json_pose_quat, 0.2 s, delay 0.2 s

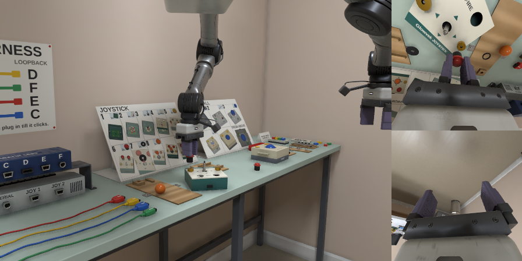R 537 87 247, 0 0 -100, 0 100 0, 94. L -10 286 116, 0 0 -100, -65 -76 0, 20. Base. Camera -45 -825 362, 5 99 -15, 100 -5 1
{"right": {"position": [0.537, 0.087, 0.247], "rotation": [0.000, 0.001, 1.000, 0.000], "gripper": 0.094}, "left": {"position": [-0.010, 0.286, 0.116], "rotation": [0.002, 0.938, -0.346, 0.000], "gripper": 0.020}, "base": [0.000, 0.000, 0.000]}

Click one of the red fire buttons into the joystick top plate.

{"left": {"position": [0.023, 0.224, 0.096], "rotation": [0.002, 0.983, -0.185, 0.000], "gripper": 0.013}}
